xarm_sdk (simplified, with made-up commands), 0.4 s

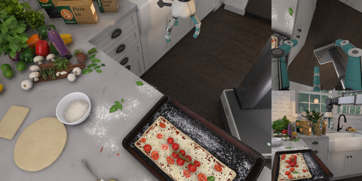R -57 -703 224, 3 -4 -100, -60 80 -5, 115, tips 0 -66 147, 56 33 147, -56 33 147. Camera 571 -828 765, -54 -11 -84, 1 99 -14
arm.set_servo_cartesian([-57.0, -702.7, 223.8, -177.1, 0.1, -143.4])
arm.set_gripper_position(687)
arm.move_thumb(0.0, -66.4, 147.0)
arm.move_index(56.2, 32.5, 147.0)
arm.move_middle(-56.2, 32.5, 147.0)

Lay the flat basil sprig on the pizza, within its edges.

arm.set_servo_cartesian([-22.0, -752.4, 224.9, -175.2, -3.5, -103.5])
arm.set_gripper_position(522)
arm.move_thumb(0.0, -56.0, 147.0)
arm.move_index(41.8, 23.4, 147.0)
arm.move_middle(-41.7, 23.4, 147.0)
